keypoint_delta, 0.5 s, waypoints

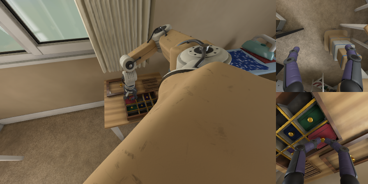R -54 590 371, -4 100 2, -93 -5 37, 6, tips 0 -10 145, 0 13 146. L -419 334 -155, 0 100 0, 53 0 85, 126, tips 0 75 146, 0 -74 147. Base. Head -58 54. Camera 654, 0 81 59, 100 0 0

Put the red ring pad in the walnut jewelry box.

R500514500495499502507500497t500521489i500471484 L500500500 B500500500 E500500
